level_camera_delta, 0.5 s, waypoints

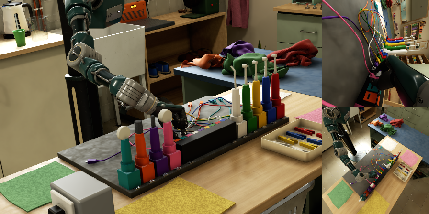R 11 646 1480, 41 83 -38, 71 -3 70, 3, tips 16 35 125, 16 60 126, 7 45 63, -10 43 56, -22 42 51. Base. Camera 710, -3 34 94, 100 8 0

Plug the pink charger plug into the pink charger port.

R503501495499500500497t502534483i506465482m500500501r500500500l500500500 B500500500
